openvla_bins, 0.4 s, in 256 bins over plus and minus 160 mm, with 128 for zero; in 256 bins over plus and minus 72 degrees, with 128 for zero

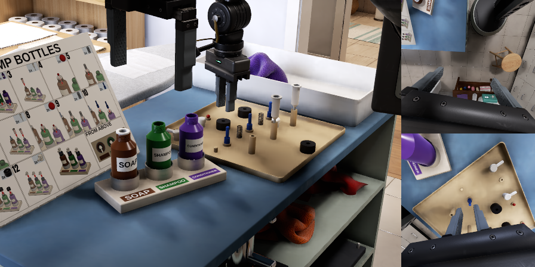R 57 -69 1488, -3 91 41, -56 -35 75, 26. L -63 -81 786, -3 91 40, 71 30 -64, 110. Base. Camera 650, 3 -91 -40

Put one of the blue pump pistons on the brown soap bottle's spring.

131 145 140 128 128 128 60 128 128 128 128 128 128 255 128 128 128
